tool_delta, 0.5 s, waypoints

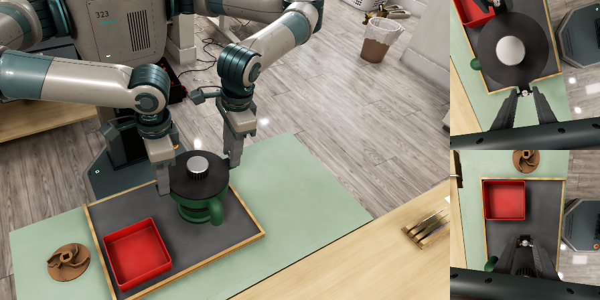R -116 614 487, 0 100 0, -36 0 93, 35. L 47 614 578, 1 100 0, -36 0 93, 35. Base. Camera 781, 4 72 70, 100 -5 0

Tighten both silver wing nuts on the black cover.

R501499500500500500515 L502500500500500500515 B500499500
